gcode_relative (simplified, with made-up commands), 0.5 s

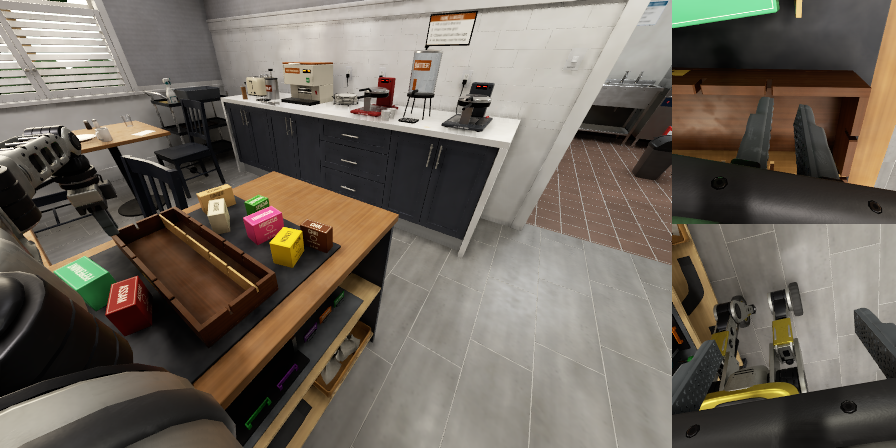R 290 -179 266, 0 0 -100, 0 -100 0, 110. L 178 784 117, 0 0 -100, 24 97 0, 19. Base. Head 35 35. Camera 111 51 471, 66 47 -58, 58 -81 0

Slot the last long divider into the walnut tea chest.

M100 (base) -107.8 -0.1 0.1
